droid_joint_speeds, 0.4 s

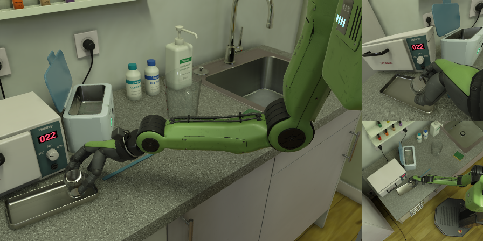R joints 3 6 84 -31 66, 577 -187 39, 52 48 -71, 68 -74 0, 43, tips 15 16 125, 24 75 126, 6 74 126, -10 43 56. Torso joints 913. Camera 294 404 569, 6 -86 -51, -100 -8 1

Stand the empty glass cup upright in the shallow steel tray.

[0.00, 0.00, 0.00, 0.00, 0.00, 0.47, 0.000, -0.003, 0.000, 0.000, 0.009, 0.000, 0.000, 0.009, 0.000, 0.000, -0.004, 0.021, 0.000]
